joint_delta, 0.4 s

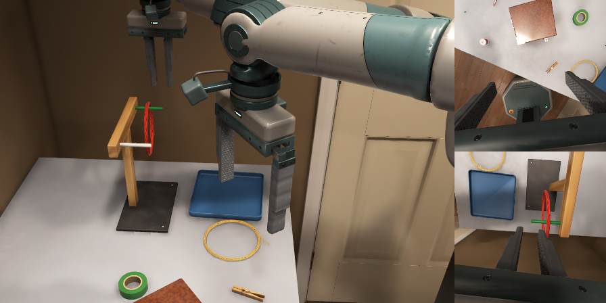R joints 107 6 94 88 72 86 36, 498 -653 325, -1 0 -100, 79 -61 -1, 27. L joints 116 -2 -104 76 -61 83 -107, 591 -119 373, 0 0 -100, 0 -100 0, 128. Torso joints 763. Camera 917 354 840, -43 -71 -56, -86 51 1

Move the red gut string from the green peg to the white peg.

R486503521420513500481500 L500500500501500500501500
